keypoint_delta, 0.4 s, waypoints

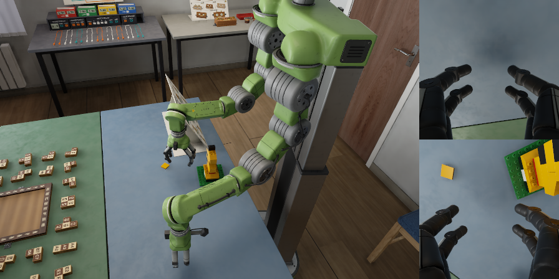R -110 925 945, 2 100 0, 97 -2 -23, 84, tips 19 -53 147, 18 47 147, -18 46 146, -18 -45 146. L -75 957 516, 0 100 1, 6 1 -100, 54, tips 19 35 146, 18 -35 146, -18 -35 147, -18 35 146. Base. Camera 1074, 2 65 76, 100 -2 0

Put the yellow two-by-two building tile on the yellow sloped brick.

R429569550530497510461501488t500514493i500485484m500484484r500512487 L500500500501500496501499505t500500500i500500500m500500500r500500500 B500500500
